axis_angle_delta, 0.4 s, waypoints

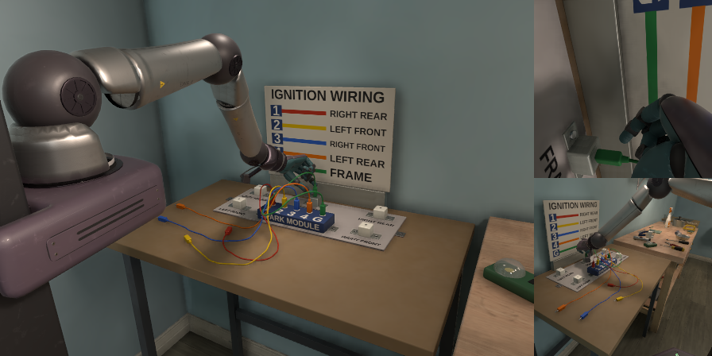R 787 -94 66, 17 -69 -70, 98 15 10, 26, tips 15 18 124, 15 75 125, 7 43 74, -10 41 65, -21 38 59. Base. Camera -294 -489 503, 84 43 -33, 44 -90 -5

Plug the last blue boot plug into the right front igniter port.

position: -5.8 9.2 7.3; rotation: 0.97 0.18 -0.17 17.1; gripper: 2.6; thumb: -0.1 0.0 0.0; index: 0.0 0.0 0.0; middle: 0.0 0.0 0.0; ring: 0.0 0.0 0.1; little: 0.0 0.0 0.0
